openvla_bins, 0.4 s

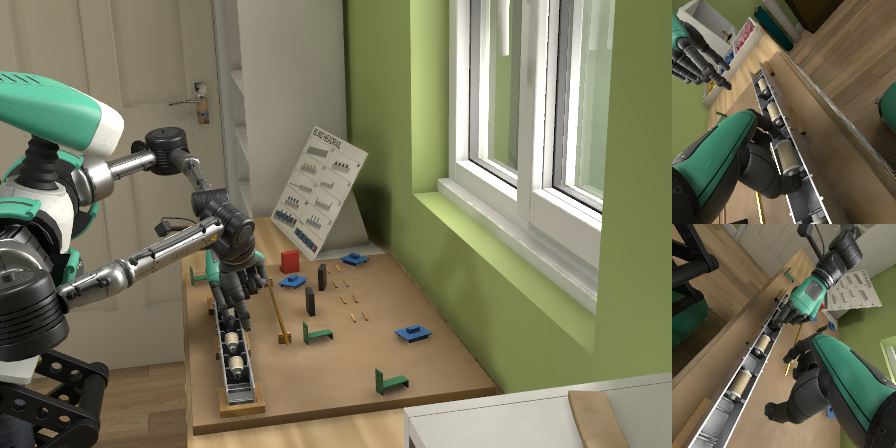R -157 151 1380, 20 93 32, -19 -28 94, 43, tips 15 7 124, 15 86 125, 6 44 74, -10 41 66, -21 40 59. L -211 173 1580, 17 92 35, -18 -32 93, 34, tips 15 -13 124, 15 -78 125, 6 -45 62, -10 -42 56, -22 -42 51. Base. Camera 686, -4 -95 -30

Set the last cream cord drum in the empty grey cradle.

128 128 128 128 128 128 113 128 128 128 128 128 128 128 128 128 128 128 128 128 128 128 129 136 131 119 129 126 49 128 128 128 128 128 128 128 128 128 128 128 128 128 128 128 128 128 128
